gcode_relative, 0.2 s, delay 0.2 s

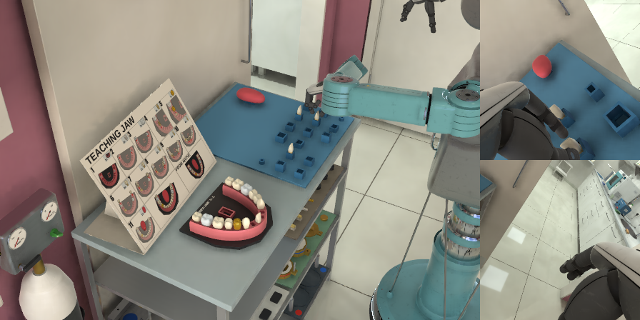R 400 -330 272, 0 0 -100, 98 -20 0, 96, tips 15 -12 123, 21 106 124, 4 106 125. L 550 51 61, 0 0 -100, -99 -12 0, 8, tips 15 -30 125, 15 -63 126, 7 -44 74. Base. Camera -174 1494 1133, 45 -63 -63, -81 -59 1

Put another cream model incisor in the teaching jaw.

T2 G91 G1 X-0.2 Y0.0 Z-1.4 A0.3 B-0.3 C0.0 S0.0
T2 M100 (thumb) 0.1 1.2 0.1
T2 M100 (index) -0.3 0.9 0.1
